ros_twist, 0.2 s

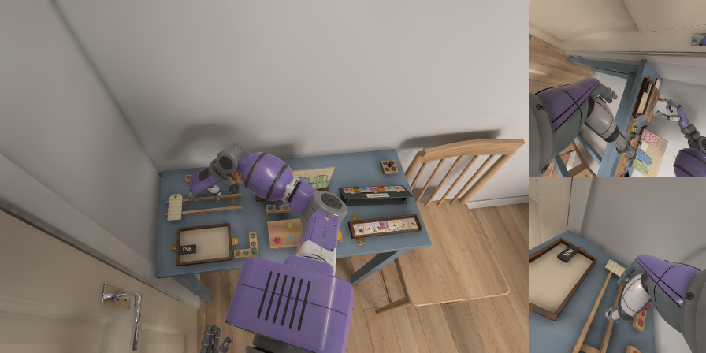R 392 -472 69, -2 5 -100, 93 37 0, 35, tips 15 12 124, 15 81 125, 6 44 74, -10 40 66. L 211 -111 64, 1 -99 14, -58 11 81, 96, tips 15 12 123, 21 -106 124, 4 -106 125, -13 -107 122. Base. Camera 89 -126 979, 14 -46 -88, -96 -29 0

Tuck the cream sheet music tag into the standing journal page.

right_twist: {linear: {x: 0.215, y: 0.059, z: -0.030}, angular: {x: 0.57, y: 0.25, z: -0.04}}
right_gripper: {position: 0.035}
right_thumb: {thumb_x: 0.000, thumb_y: 0.000, thumb_z: 0.000}
right_index: {index_x: 0.000, index_y: 0.000, index_z: 0.000}
right_middle: {middle_x: 0.000, middle_y: 0.000, middle_z: 0.000}
right_ring: {ring_x: 0.000, ring_y: 0.000, ring_z: 0.000}
left_twist: {linear: {x: 0.000, y: 0.000, z: 0.000}, angular: {x: 0.00, y: 0.00, z: 0.00}}
left_gripper: {position: 0.096}
left_thumb: {thumb_x: 0.000, thumb_y: 0.000, thumb_z: 0.000}
left_index: {index_x: 0.000, index_y: 0.000, index_z: 0.000}
left_middle: {middle_x: 0.000, middle_y: 0.000, middle_z: 0.000}
left_ring: {ring_x: 0.000, ring_y: 0.000, ring_z: 0.000}
cmd_vel: {linear: {x: 0.000, y: 0.000}, angular: {z: 0.00}}
